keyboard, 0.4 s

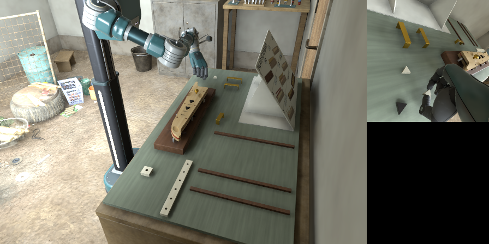R 65 682 1318, -1 100 0, 38 1 -93, 5, tips 18 32 106, 18 60 108, 7 44 68, -9 41 61, -22 40 55. Base. Camera 700, -3 59 81, 100 4 0

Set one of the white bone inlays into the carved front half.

> a12 r40 s58 q13 x2
